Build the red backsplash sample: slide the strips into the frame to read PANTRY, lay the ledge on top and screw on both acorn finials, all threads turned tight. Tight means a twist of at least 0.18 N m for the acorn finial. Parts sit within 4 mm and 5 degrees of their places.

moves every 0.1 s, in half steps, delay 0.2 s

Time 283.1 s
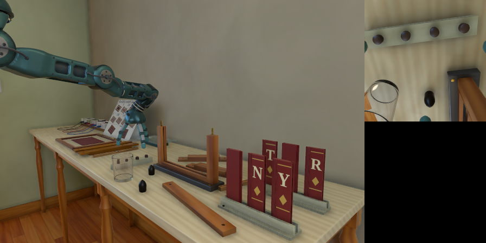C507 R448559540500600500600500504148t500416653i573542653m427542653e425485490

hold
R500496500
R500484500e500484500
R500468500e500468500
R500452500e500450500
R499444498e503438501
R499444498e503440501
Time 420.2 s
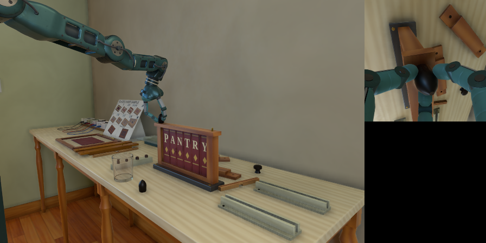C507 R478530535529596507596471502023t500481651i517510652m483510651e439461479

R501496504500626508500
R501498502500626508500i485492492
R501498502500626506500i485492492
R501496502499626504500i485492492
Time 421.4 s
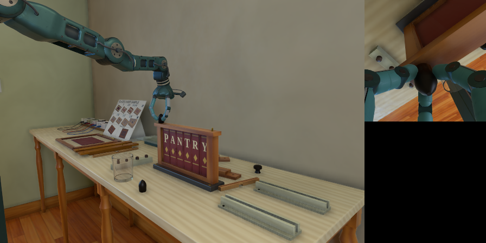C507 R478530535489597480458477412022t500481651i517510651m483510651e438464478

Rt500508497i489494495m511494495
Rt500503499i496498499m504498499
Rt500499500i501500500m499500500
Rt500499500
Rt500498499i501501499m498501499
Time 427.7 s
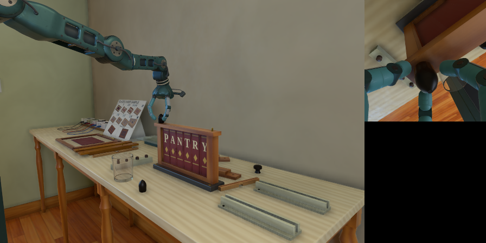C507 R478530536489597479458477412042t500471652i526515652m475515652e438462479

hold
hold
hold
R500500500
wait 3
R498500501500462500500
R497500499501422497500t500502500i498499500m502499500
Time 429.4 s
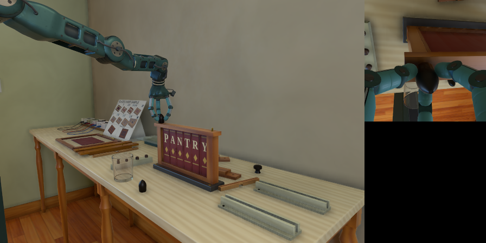C507 R478530536507598480524479405024t500480652i519511652m483510651e439463478

Rt500514493i478487487m520489488
R500496500500506500500i478487486
R501496502498538501500
R503496501499574503500t500512494i481489489m517490490
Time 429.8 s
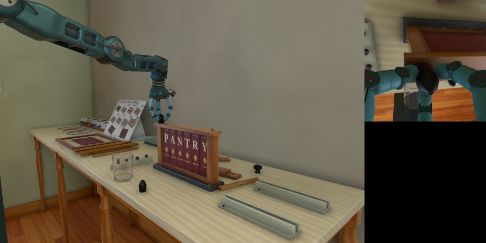C507 R478531536506598479524478405021t500482650i518510652m484509651e439463478

R503496501499594503500t500509495i484491491m514492492
R502496499499594503500t500511495i482489490m517490490
R500496500498564501500t500513493i480488488m520488487
Rt500514493i478487487m522487486
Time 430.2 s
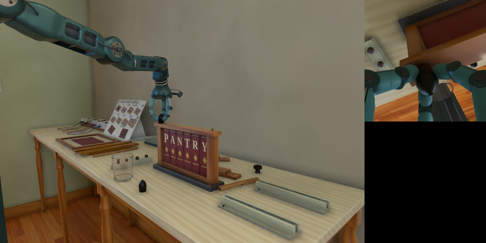C507 R478531536494597478477477405022t500482650i518510651m483510651e439463478

hold
Rm521488487
Rt500510495i483490491m516491491
Rt500504498i494496497m506497497
Rt500499500i501500500m499500500
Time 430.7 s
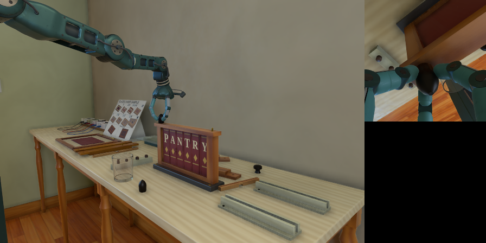C507 R478531536490597479460477411022t500482650i518510651m484509651e439461479

Rt500499500
Rt500498500i501500500m498501500
Rt500498500i501500500m498501500
Rt500494500i504502499m494504500
Rt500493501i506503500m493504501
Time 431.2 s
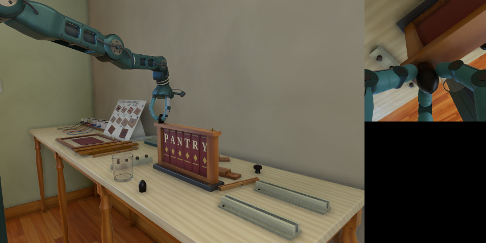C507 R478530536490597479459477412027t500479650i521512652m482510651e439461479

Rt500494502
Rt500496502
Rm498501500
hold
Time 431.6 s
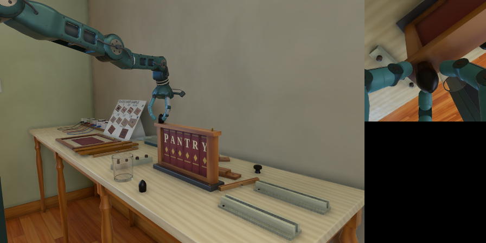C507 R478530536490597479459477412042t500471653i526515652m475515652e439461479

Rt500499500
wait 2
R499492498
R499480498t500499500m499501500
R501458497501496497500
R505438496500488494500
R510438484498466482500
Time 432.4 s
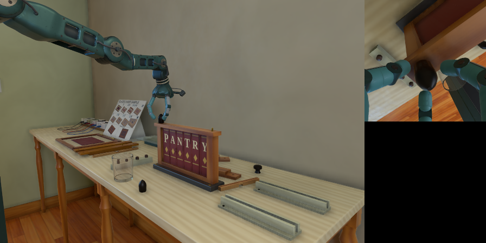C507 R478527536490597479459477412044t500470653i526515652m474515652e438465478

R512448471495444472500
R510468459494430466500
R509480455492424467500
R508496453489424466500
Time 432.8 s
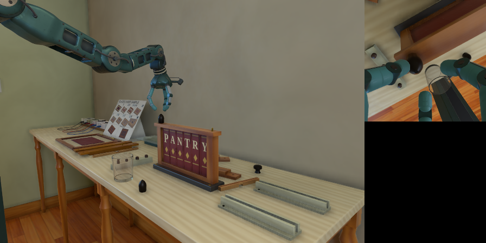C507 R480517533506597478476480405045t500469653i526515652m473516652e436473476

R508504451487424466500
R504516453486426469500
R502522453484426469500
R502530453484426469500
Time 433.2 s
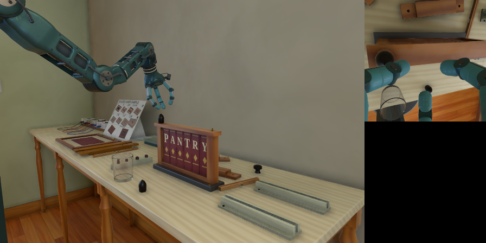C507 R483515524540590484523474406045t500469653i526515652m473516652e431490469

R501534456484424469500
R499540456482424470500
R499542456480426471500
R498544459481426472500
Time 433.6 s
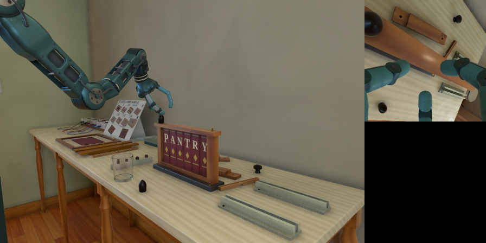C507 R484520515562578503559456433045t500469653i526515652m473516652e425504457

R496546461481428472500
R496548461480430475500
R496546461480430475500
R496546461478430477500
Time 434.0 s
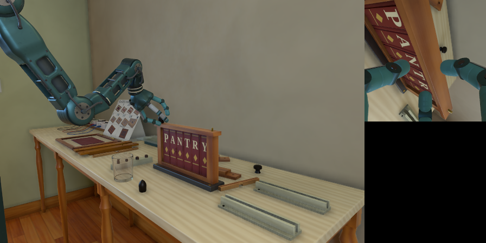C507 R483529507568567529573436476045t500469653i526515652m473516652e419514444

R494546460478432477500
R492546461477434480500
R492548461475434481500
R489548459471432482500
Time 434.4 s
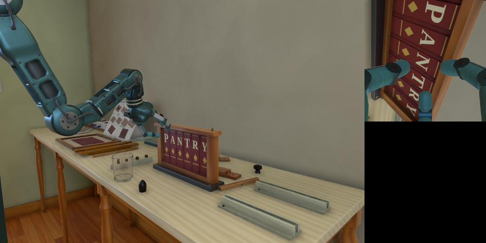C507 R482538499559562551562424520045t500469653i526515652m473516652e415519434

R489546457467432483500
R486548454464432486500
R483548453461430489500
R478548450458430492500
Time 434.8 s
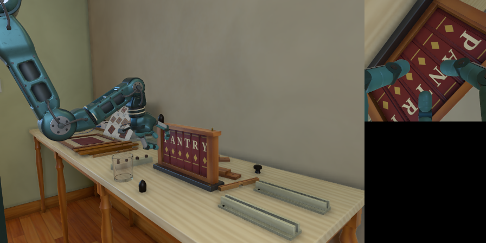C507 R479548491540567562533426559045t500469653i526515652m473516652e413521429

R476546451455432495500
R471546448452434500500
R470544451449436504500
R469540455454444506500
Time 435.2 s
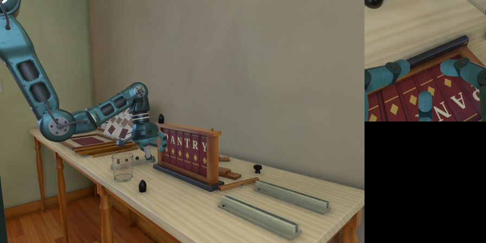C507 R474558480514583554493446584045t500469653i526515652m473516652e413521428

R472536463460452506500
R479528473473466506500
R486518483482480503500
R493508492492492502500
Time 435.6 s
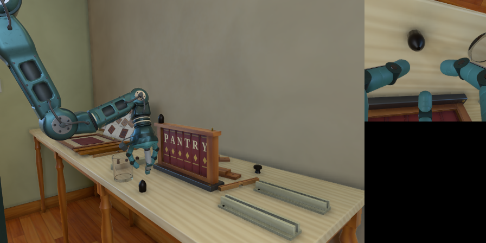C507 R468567470494596526459473587045t500469653i526515652m473516652e413521430

hold
R499500498500500500500
hold
R500502500
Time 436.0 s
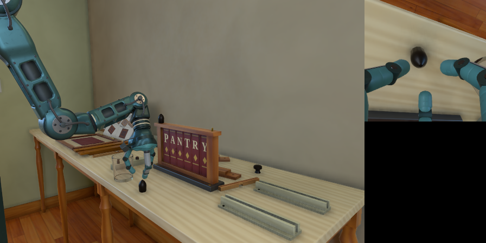C507 R465570468490598518452479585045t500469653i526515652m473516652e413521431

R501514502497500499500
R501530502495498497500
R501548502495498497500
R501558502
R500552500
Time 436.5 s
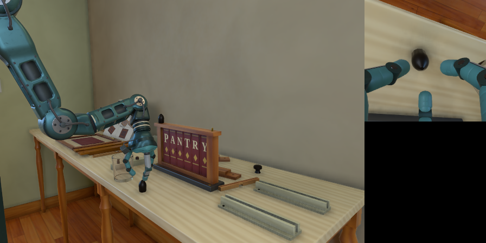C507 R466573468491598516451481585045t500469653i526515652m473516652e413521431

R500536500t500503500i499499500m502499500
R499518498t500509500i494496500m507496500
Rt500512500i491495500m510494500
Rt500513500i490494500m510494500
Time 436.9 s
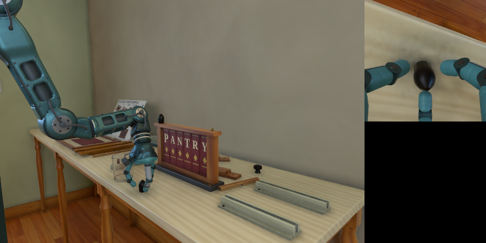C507 R466583468491598515451482585042t500471653i526515652m474515652e413521431

Rt500506500i491495500m509495500
Rt500501499i499500500m501499499
Rt500506497i494497497m507496496
Rt500512494i488493493m513493492
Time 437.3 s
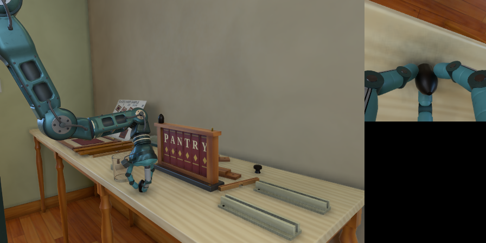C507 R466583468491598515451482585024t500481654i518510653m482511653e412521431

R500498500t500514493i484491490m517490490
R501486502i484491491m516491491
R503470501
R511450503500496500500
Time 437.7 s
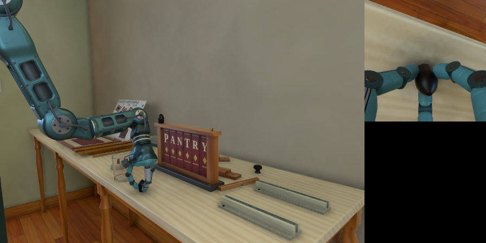C507 R466583468491598515451482585022t500482652i517510652m483510652e412521431

R526432502499490503500
R554414506496478508500
R579406511495466512500
R594404512496458514500
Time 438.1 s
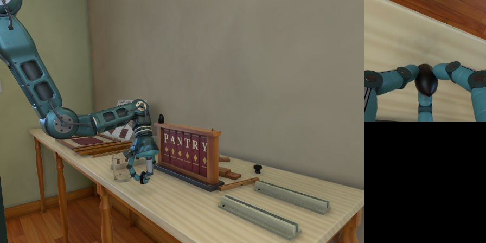C507 R469572468489598514447482583021t500482652i517510652m483510652e418519434

R598404511495454512500
R599402509497454509500
R597402509498452507500
R595402508501450504500
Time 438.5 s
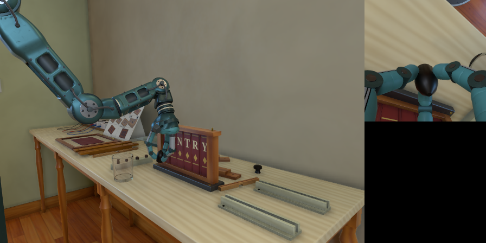C507 R485555470478597507429479567021t500482652i517510652m483510652e432509441

R595404508503448501500
R599408509506446498500
R604418509508442493500
R600444511513442489500
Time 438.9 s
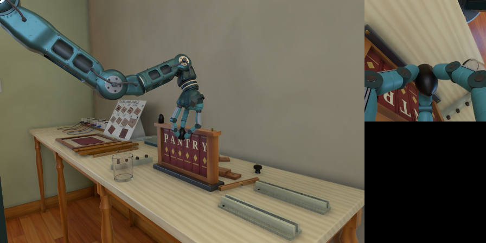C507 R505535471473596498411476539021t500482652i517510652m483510652e450491447

R589472510515446487500
R561498506512460490500
R535514504508474493500
R513516500506488498500
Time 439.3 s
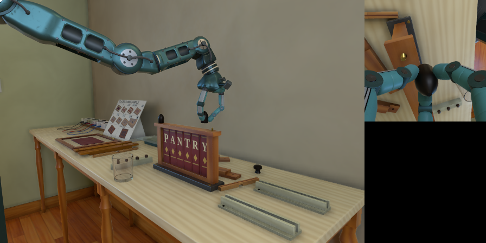C507 R525523473480598496402480499021t500482652i517510652m483510652e461473446

R504508501
hold
hold
R498506501497500499500
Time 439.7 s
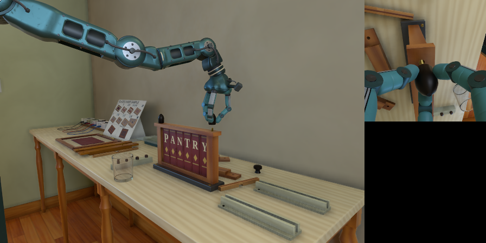C507 R530525473482598498403482486021t500482652i517510652m483510652e463470445

R498514501
R499520503498498501500
R500518500
R500510500
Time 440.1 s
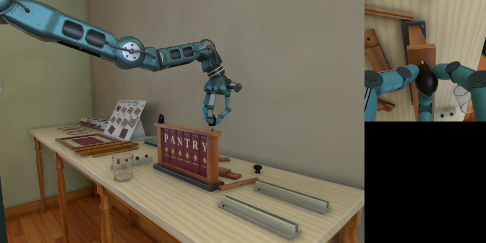C507 R530526473483598497402483486021t500482652i517510652m483510652e463471445

hold
R498502501
hold
hold
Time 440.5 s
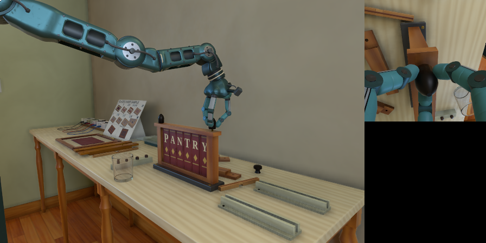C507 R530529473483598496403482486021t500482652i517510652m483510652e463470445

hold
R498502501502528499500m516490491
R497504499502558499500
R497504499506590498500t500514494i484490491m516490491
R495502497508610498500
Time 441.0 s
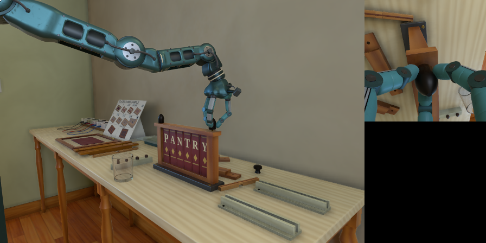C507 R530529473483598499402483498021t500482652i517510652m483510652e463470445

R493502498510624497500
R494502500510628499500
R494502500512626498500
R492502502514626498500
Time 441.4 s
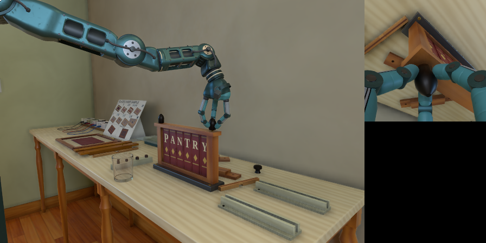C507 R530529473493598518435481574021t500482652i517510651m483510652e463467447

R492502502515626500500
R493502504517626501500i485491492m517489491
R495502504518626503500i485491492m517489490
R495502506518628503500m517489490
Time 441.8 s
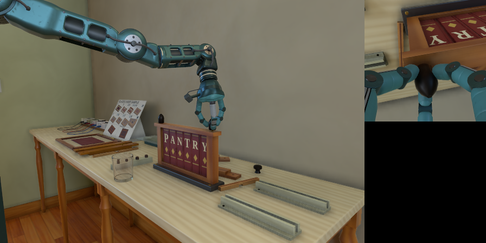C507 R530529473512596525504474596021t500482652i517510651m482510652e464465447

R496502508518628505500m517488490
R498502507518626505500t500513494m518488489
R500502508519624507500i484490491m518488489
R502502508518624509500
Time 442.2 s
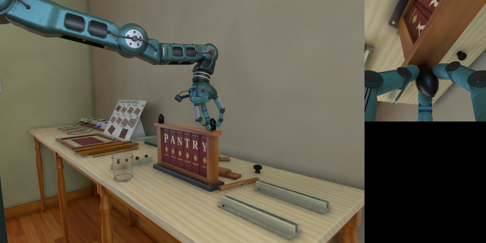C507 R529529473530594517577466554022t500483652i517510652m482510653e466462446

R502500508518624509500
R504500505516626510500
R504502505512626511500i482490489m517489490
R506502505510626512500
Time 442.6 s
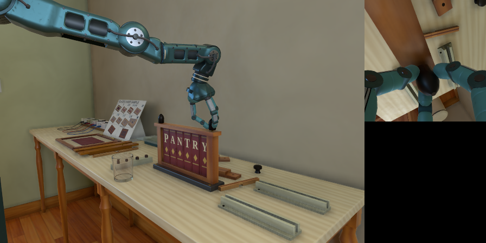C507 R529529474531595498591469471021t500483652i518510653m483510652e467461444

R505500503507626510500
R505500503507626508500
R504502501505626509500m516490491
R504502501502626508500
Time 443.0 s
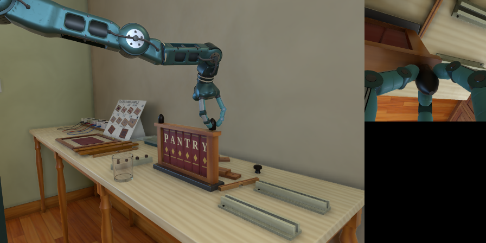C507 R530529474514597482535478409021t500483652i518510652m483510652e467462443

R504502499500626506500
R502502499499622504500t500510496i487492493m512492494
R502502499499602503500t500503499i495497498m504497498
R499502498498576501500t500499500i501500500m499500500
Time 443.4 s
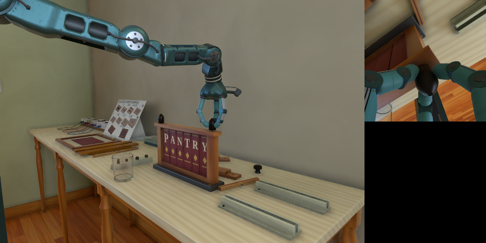C507 R530530474490598482452480415021t500482652i517510652m483510652e466463443

R497502499498544501500t500499500
R498502501t500498500i501501500m499501500
Rt500498500i501501500m498501500
Rt500493500i504502500m495503500
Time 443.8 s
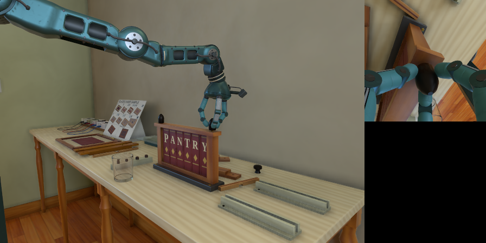C507 R530529474482598489419479445025t500480653i519511652m482510652e466464444

Rt500491499i508504499m493504500
R501500497499496498500t500493500i507504500
R499500498499470498500t500496500i503502500
R497500499499438498500
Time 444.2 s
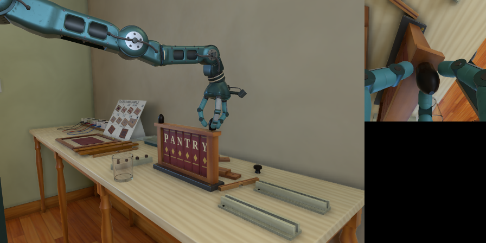C507 R530530474482598488419478445038t500472652i525514652m477513652e466463445

R497498499499408498500
R496498499501388496500
R496496499500376494500
R496498499500372492500
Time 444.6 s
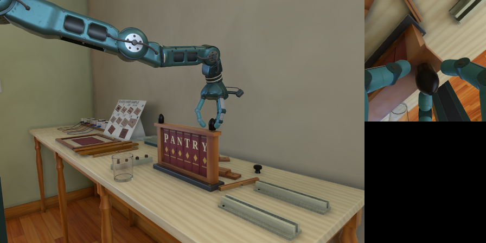C507 R530530474491598481453479414043t500470652i526515652m475515652e466465444

R497496499497374490500
R495500497496374489500
R495500497495374489500
R495500497492376488500
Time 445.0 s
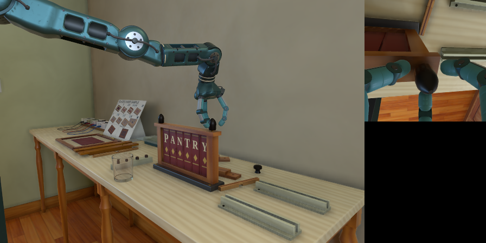C507 R530529474518597484546477414043t500470652i526515652m475515652e466464443

R497496497490376488500
R496502495488376489500
R499498496486374490500
R499500498485374492500
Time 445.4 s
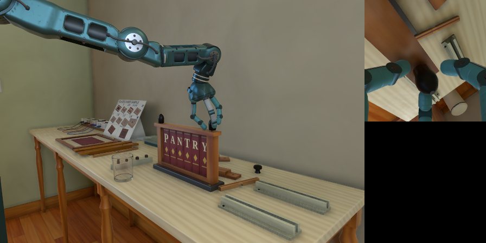C507 R529529473532595499591469472043t500470652i526515652m475515652e466465443

R499498498483376493500
R501498497484376495500
R499500498482376495500
R503496501482374497500
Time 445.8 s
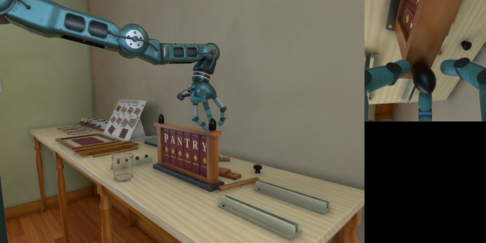C507 R529529473530594518576465554043t500470652i526515652m475515652e466462445

R503502501483374499500
R504498501484374501500
R504502501486376502500
R504502501486376502500
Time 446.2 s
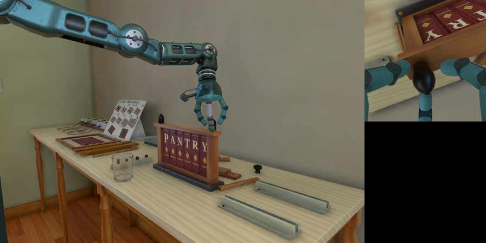C507 R530529473510596526504473596043t500470652i526515652m475515652e465461447

R505500503489374504500
R503502503490374503500
R503500503493374504500
R501502502495376504500t500502500i499499500m501499500
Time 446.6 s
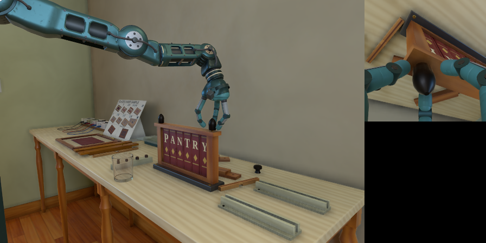C507 R530529474487598516427480565043t500470652i526515652m475515652e465462447

R503500503497390503500t500508500i494496500m506497500
R503502501498410501500t500512500i490494500m509495500
R503500501500446500500t500512500i490494500m510494500
R500502500500478500500t500505500i492495500m505497500
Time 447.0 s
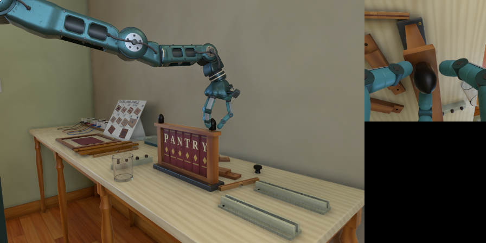C507 R530529474479598498403479492035t500475653i523513652m477513652e465464446

Rt500499499i500500499m504498500
Rt500507497i493496496m506497497
R498502501500504500500t500513495i487492493m512493494
R499500498500530500500t500515494i483490492m514492492
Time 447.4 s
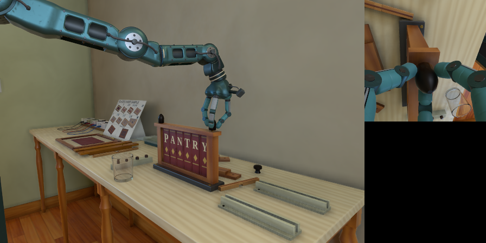C507 R530529474480598494405479476025t500479653i519511653m483510653e465464446

R499500496502562499500t500512495i486492493m511494494
R496500495504592499500t500513494i485491492m512493493
R494500495503612497500t500512495i487492493m511494494
R494500495505624496500t500513494i486491493m512493493
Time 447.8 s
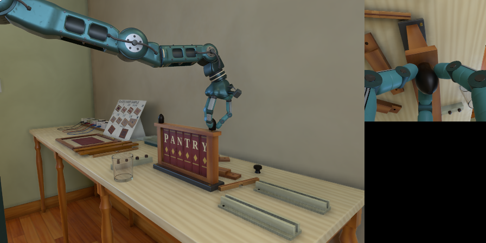C507 R530529474479598501402479504022t500481653i518510652m484509652e465464446

R492500496507628496500t500514494i484490492m514492492
R491500499510626497500t500516493i483489491m516490491
R491500499512626498500i483489491
R492500500512626498500m516490490
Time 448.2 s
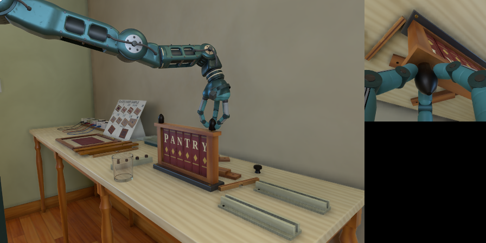C507 R530529473492598520439480577022t500481653i518510652m484509652e464465447

R492500500515626500500i483489491
R490500503517624501500
R493500504518624503500
R494500506518624503500
